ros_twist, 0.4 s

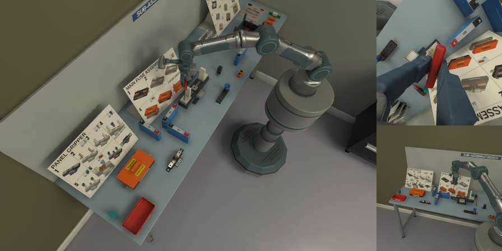R 474 589 265, 0 -1 -100, 67 74 0, 17. Base. Camera -131 1174 1334, 32 -35 -88, -66 -75 6

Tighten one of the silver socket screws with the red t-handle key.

twist: {linear: {x: -0.018, y: 0.002, z: -0.001}, angular: {x: -0.01, y: 0.00, z: 2.19}}
gripper: {position: 0.000}
cmd_vel: {linear: {x: 0.000, y: 0.000}, angular: {z: 0.000}}
